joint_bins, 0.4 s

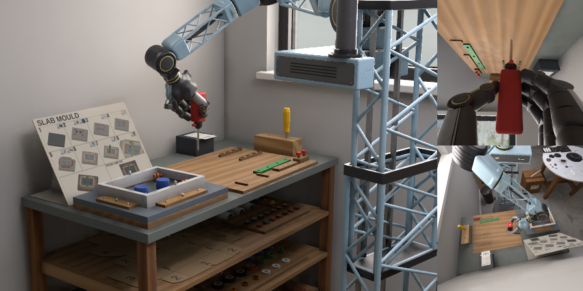R joints 16 78 58 99 -99 97 69, 718 83 1098, 15 -67 -73, 98 20 1, 36, tips 0 -30 175, 30 28 178, 0 29 178, -30 28 178. Torso joints 826. Base. Camera -1216 1608 1543, 75 -63 -23, -64 -76 -1

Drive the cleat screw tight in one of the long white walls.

93 128 125 110 148 131 139 35 128 128 128 128 128 128 128 128 128 128 128 128 128 128 128 128
